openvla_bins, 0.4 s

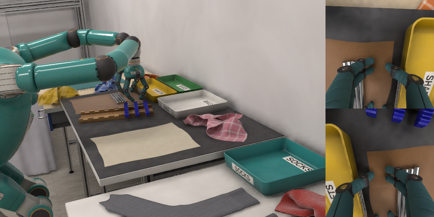R -117 -50 1793, 6 95 29, -94 15 -30, 23, tips 0 -21 145, 12 20 146, -12 20 146. L -168 -89 1922, 6 95 30, 94 -15 31, 24, tips 0 21 145, 12 -20 147, -12 -20 147. Base. Camera 498, -8 -95 -30

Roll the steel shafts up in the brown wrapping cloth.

128 129 129 128 128 128 51 128 127 129 128 128 128 128 128 128 128 132 129 128 128 128 51 128 129 128 128 128 128 128 128 128 128 128 128
